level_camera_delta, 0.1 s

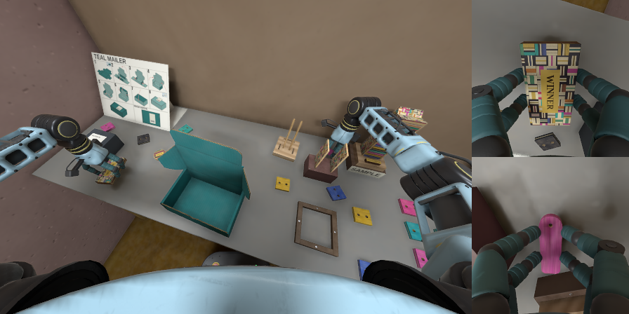R 416 549 428, -3 100 -4, 60 5 80, 21, tips 19 -18 130, 19 19 130, -19 19 130, -19 -18 130. L -477 517 308, 0 100 0, -100 0 8, 52, tips 19 34 131, 19 -34 131, -19 -34 131, -19 34 131. Base. Head 0 54. Camera 1406, 0 81 58, 100 0 0

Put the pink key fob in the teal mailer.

R505443506500500500486t500510496i500483494m500483493r500518493 L500445500500500500485t500488498i500518496m500519496r500481496 B500500500
